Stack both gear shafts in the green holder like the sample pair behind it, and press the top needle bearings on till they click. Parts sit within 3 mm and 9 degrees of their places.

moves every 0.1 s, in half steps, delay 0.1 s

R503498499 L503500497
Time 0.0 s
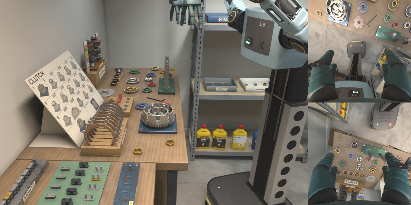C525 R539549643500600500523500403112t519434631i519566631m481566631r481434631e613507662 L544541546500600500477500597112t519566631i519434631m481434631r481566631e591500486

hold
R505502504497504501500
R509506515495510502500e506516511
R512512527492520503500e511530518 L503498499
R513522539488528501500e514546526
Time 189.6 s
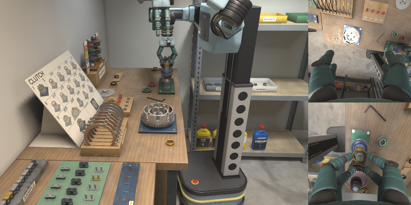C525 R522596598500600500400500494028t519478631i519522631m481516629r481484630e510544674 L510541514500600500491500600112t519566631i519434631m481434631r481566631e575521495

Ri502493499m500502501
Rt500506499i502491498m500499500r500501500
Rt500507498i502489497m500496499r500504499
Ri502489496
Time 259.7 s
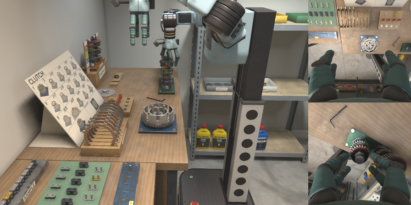C525 R526597595502600502459499591045t519469631i519530631m481530631r481470631e533549670 L491541476500600500507500600112t519566631i519434631m481434631r481566631e553520447

R495438506t500505499i500493499m500493499r500507499
R482430516t500499501i500502501m500503501r500497501
R453442536m500508502
R423462557
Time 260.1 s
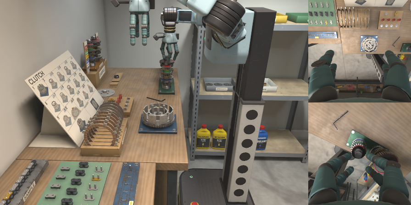C525 R523588596500600500459500591037t519473631i519526631m481525631r481474631e534545671 L491541476500600500507500600112t519566631i519434631m481434631r481566631e553520447

R398490574
R387514584r500499500
R383538587
R386554586
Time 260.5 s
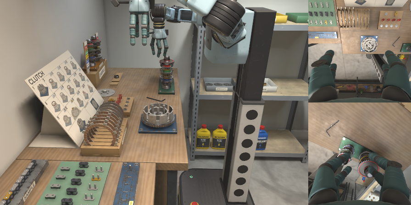C525 R507588608501600499459501591040t519472631i519528631m481528631r481472631e539546676 L491541476500600500507500600112t519566631i519434631m481434631r481566631e553520447

R387566584e513516510
R387572584
R387574583
R387576583
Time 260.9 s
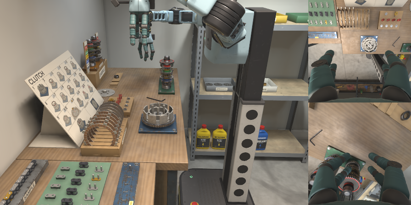C525 R490598620502600499459502591040t519472631i519528631m481528631r481472631e540548677 L491541476500600500507500600112t519566631i519434631m481434631r481566631e553520447

R387574583
R389576583
R389576583
R389576583
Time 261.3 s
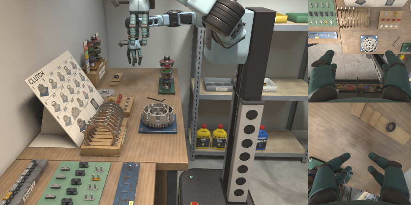C525 R472609632502600499459502591040t519472631i519528631m481528631r481472631e537552673 L491541477500600500507500600112t519566631i519434631m481434631r481566631e553520447

R387574583
R392572578
R410564567
R433552551
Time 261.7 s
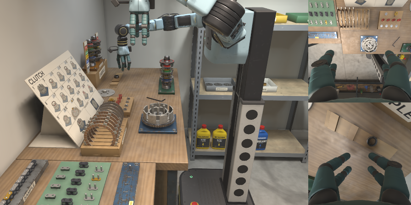C525 R455620644502600499459502591040t519472631i519528631m481528631r481472631e529556663 L491541477500600500507500600112t519566631i519434631m481434631r481566631e553520447

R459534532
R482520516
hold
hold
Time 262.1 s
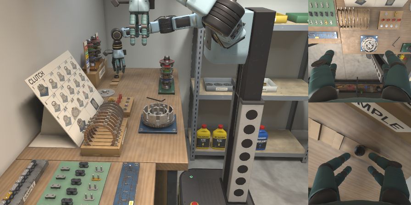C525 R450624648501600499459501591040t519472631i519528631m481528631r481472631e526557657 L491541476500600500507500600112t519566631i519434631m481434631r481566631e553520447

hold
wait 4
R504498500
hold
hold
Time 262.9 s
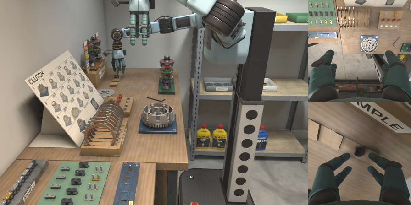C525 R450625648500600500459500591040t519472631i519528631m481528631r481472631e526558657 L491541476500600500507500600112t519566631i519434631m481434631r481566631e553520447

R503498499
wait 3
R504514502
R504530502
R504542502502500501500
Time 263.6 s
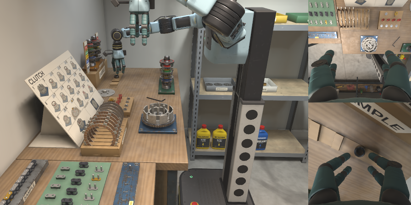C525 R450625648500600500459500591040t519472631i519528631m481528631r481472631e525558656 L491541476500600500507500600112t519566631i519434631m481434631r481566631e553520447

R504542502
R504532502
Rt500505500i500495500m500495500r500506500
R504508502499498502500r500510500
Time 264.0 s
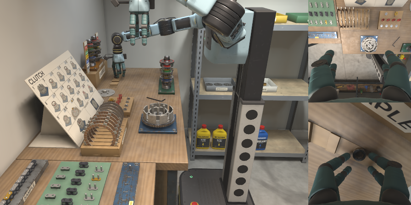C525 R450632648500600500459500591040t519472631i519528631m481528631r481472631e525561655 L491541476500600500507500600112t519566631i519434631m481434631r481566631e553520447

R504502502499496502500t500505500i500495500m500495500r500505500
Rt500505500i500495500m500495500r500505500
R502500501500496500500t500505500i500495500m500495500r500503500
Rt500507498i500489497m500490497r500510497
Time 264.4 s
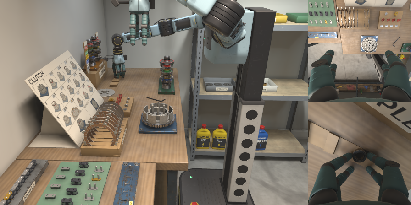C525 R450632648500600500457500590029t519478631i519523631m481522631r481479631e525561655 L491541476500600500507500600112t519566631i519434631m481434631r481566631e553520447

Rt500522490i500467484m500469485r500531484
Rt500532482i500453468m500457470r500543469
Rt500528486i500458473m500470480r500530479
Rt500522490i500463479m500482489r500518489
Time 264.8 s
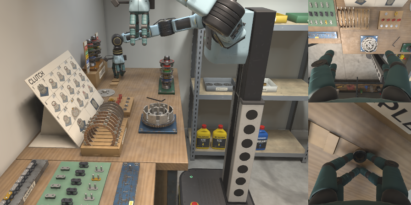C525 R450632648500600500456500590024t519481630i519521631m481506625r481496625e525561654 L491541476500600500507500600112t519566631i519434631m481434631r481566631e553520447

Rt500519492i500466482m500485491r500515492
R504498500t500517493i500468484m500487493r500512493
Rt500516494i500470486m500489494r500511494
Rt500516494i500471486m500490494
Rt500515494i500472487m500490495r500510495
R504496502t500515495i500473488m500491496r500509496
R506482501e499486506
R511466496i500472487m500490495r500510495
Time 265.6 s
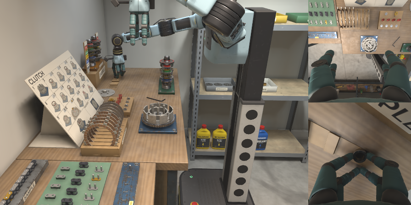C525 R450632648500600500456500590025t519480630i519521631m481507626r481495626e525561655 L491541476500600500507500600112t519566631i519434631m481434631r481566631e553520447

R532452479r500509495
R560444461i500474488m500491495
R585438444t500515495i500475489m500492496r500508496
R602434435498502499500
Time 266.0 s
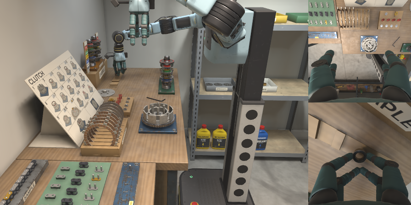C525 R454626645499600501456499590025t519480630i519521631m481507626r481495626e530557664 L491541476500600500507500600112t519566631i519434631m481434631r481566631e553520447

R610432427t500514495r500507496
R613432426e540476551
R614432425m500493496e537476543
R614432425m500492496e529474533
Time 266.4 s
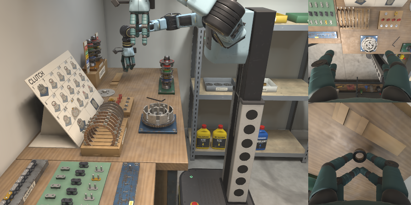C525 R470616634499600500457499590025t519480630i519521631m481507626r481495626e537554674 L491541477500600500507500600112t519566631i519434631m481434631r481566631e553520447

R614432425
R614432425
R612432424499502497500
R614434425
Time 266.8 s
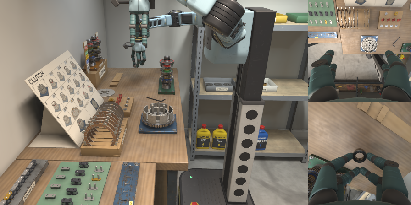C525 R487605622499600500457499590025t519480630i519521631m481507626r481495626e541550678 L491541476500600500507500600112t519566631i519434631m481434631r481566631e553520447

R612432424
R612432424
R612432424
R614436425e471476476
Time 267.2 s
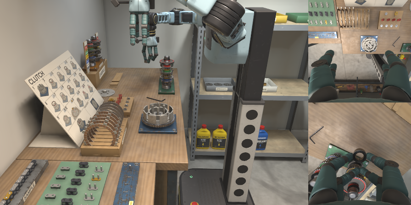C525 R503595611499600500458500591025t519480630i519521631m481507626r481495626e540548677 L491541476500600500507500600112t519566631i519434631m481434631r481566631e553520447

R615450423e463476465
R613468426
R594492440
R566510457
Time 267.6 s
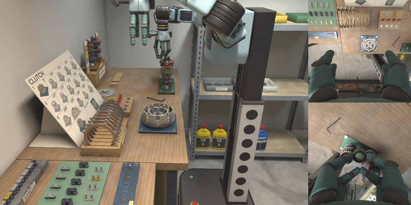C525 R520588599499600500458499591025t519480630i519521631m481507626r481495626e535545672 L491541476500600500507500600112t519566631i519434631m481434631r481566631e553520447

R539516476
hold
hold
hold
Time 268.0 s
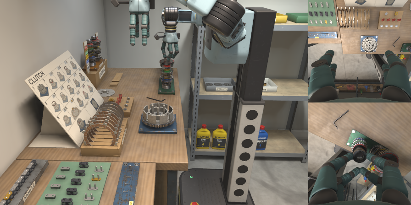C525 R526590595500600500458500591025t519480630i519521631m481507626r481495626e533546670 L491541476500600500507500600112t519566631i519434631m481434631r481566631e553520447

hold
R502498501500502500500
hold
Rt500515495i501474488r500508496
R502500501
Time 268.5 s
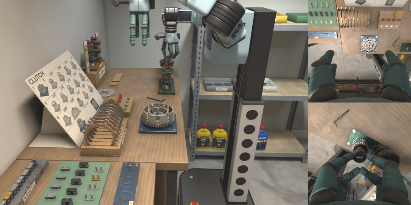C525 R526590595500600500459500591025t519480630i519521631m481507626r481495626e533546670 L491541476500600500507500600112t519566631i519434631m481434631r481566631e553520447

hold
R502502501502500501500
R501502503504500502500
R501504503
R501506503
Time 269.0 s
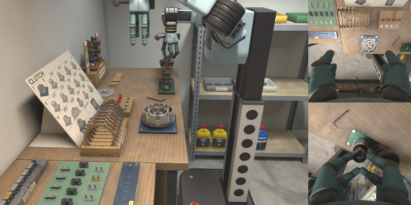C525 R526590595500600501459499591025t519479630i519521631m481507626r481495626e532546670 L491541476500600500507500600112t519566631i519434631m481434631r481566631e553520447

hold
R502504501
hold
R504502500
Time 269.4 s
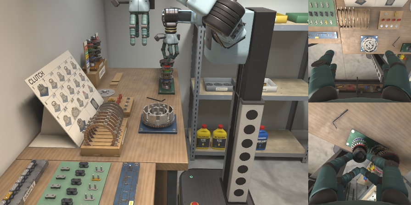C525 R526591595500600502459498591025t519479630i519521631m481507626r481495626e532546669 L491541476500600500507500600112t519566631i519434631m481434631r481566631e553520447

R505500502
R505502504
R503502503
R502504501
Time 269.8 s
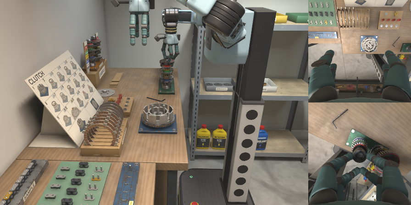C525 R526592595500600502459498591025t519479630i519521631m481507626r481495626e533546670 L491541476500600500507500600112t519566631i519434631m481434631r481566631e553520447

hold
R502502501
hold
hold
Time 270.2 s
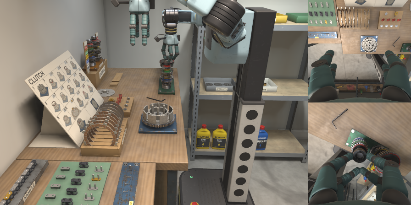C525 R526592595500600502459498591025t519479630i519521631m481507626r481495626e532547669 L491541476500600500507500600112t519566631i519434631m481434631r481566631e553520447

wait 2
R502506501
R502512501
R504516502
R504518502t500511497i501480492m500494497r500506497
Rt500504499i500493498m500498499r500502499
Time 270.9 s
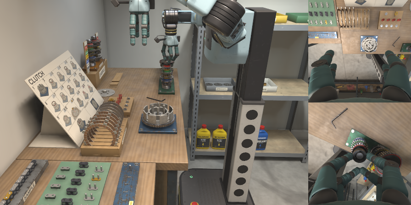C525 R526594595500600502459498591025t519479630i519521631m481507626r481495626e533548670 L491541476500600500507500600112t519566631i519434631m481434631r481566631e553520447

Rt500499500i500501500m500501500r500499500
Rt500497500i500503500m500503500r500497500
Rt500495500i500505500m500505500r500495500
Rt500492500i500507500m500514503r500485503
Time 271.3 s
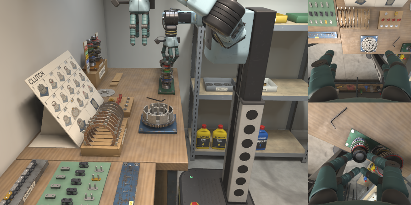C525 R526595595499600502459498591030t519477631i519524631m481509627r481493626e533548670 L491541476500600500507500600112t519566631i519434631m481434631r481566631e553520447

Rt500496500i500505500m500515504r500483504
Ri500502500m500513503r500485504
Rm500508502r500491502
Ri500499500m500505501r500495501
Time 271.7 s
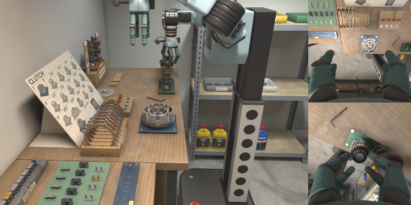C525 R526595595500600502459498591041t519472631i519528631m481523630r481477630e533548670 L491541476500600500507500600112t519566631i519434631m481434631r481566631e553520447

Rr500497501
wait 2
Rm500501500r500499500
R502498501
R501490503497500501500
R501480503496500500500t500505500i500494500m500495500r500506500
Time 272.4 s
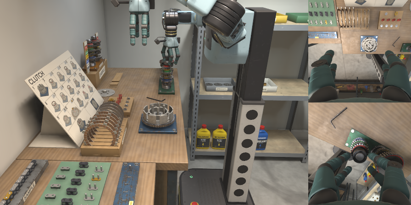C525 R526595595499600502459498591040t519472631i519528631m481527631r481472631e533548670 L491541476500600500507500600112t519566631i519434631m481434631r481566631e553520447

R501472503t500511500i500488500m500489500r500512500
R503468503t500511500i500488500m500489500r500512500
R501476503t500504499i500493498m500494498r500507498
Rt500505498i500491497m500491497r500509497
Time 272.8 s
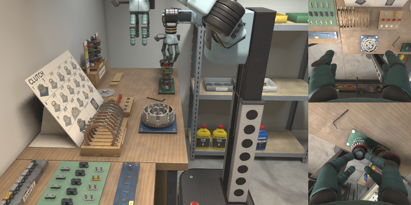C525 R526591595499600500459500591019t519482631i519517631m481517630r481483631e533546671 L491541476500600500507500600112t519566631i519434631m481434631r481566631e553520447

R502494501t500506498i500491497m500491497r500509497
Rt500502501i500499501m500499501r500501501
Rt500501502i500502502
Rt500510496i500484493m500485493r500516493
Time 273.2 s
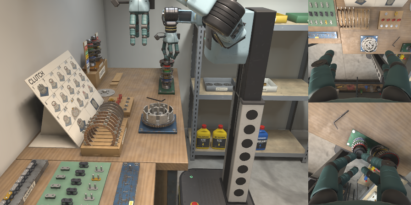C525 R526590595500600500459500591011t519485630i519513630m481513630r481488630e533546670 L491541476500600500507500600112t519566631i519434631m481434631r481566631e553520447

R504502502t499500500i500501501m500501501r500499501
R502508501t500498501i500504502r500496502
R502514501t500495503m500507504
R502518501
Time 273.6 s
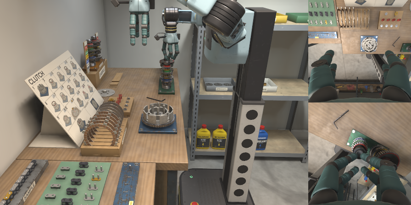C525 R526591595500600500459500591011t519486631i519513631m481513631r481487631e533547670 L491541476500600500507500600112t519566631i519434631m481434631r481566631e553520447

R502520501m500502501
R501524503
R501528503t500499501i500502501r500499500
Rt500498501
